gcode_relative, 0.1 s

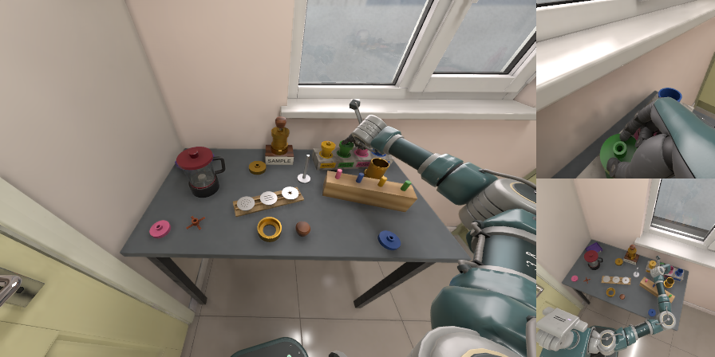R 678 -491 112, 61 13 -78, 22 -98 1, 15, tips 19 25 125, 17 67 126, 6 43 74, -9 40 66, -21 39 59. Base. Head -13 44. Camera 126 -19 520, 70 -16 -69, -22 -97 0

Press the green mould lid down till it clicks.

G91 G1 X0.0 Y0.0 Z0.0 A0.0 B0.0 C0.0 S13.1
M100 (thumb) -1.1 0.2 0.0
